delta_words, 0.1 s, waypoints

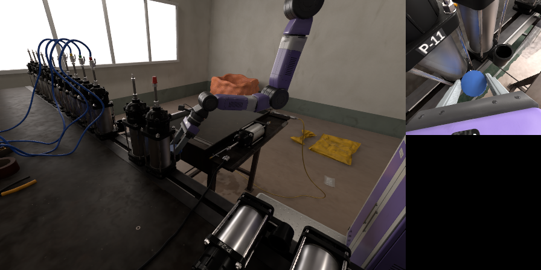R -112 449 748, -55 82 -17, -28 0 96, 67. Camera 527, 2 45 89, 100 -4 0

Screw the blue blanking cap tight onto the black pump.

R away 1 tipaway 0 open 10
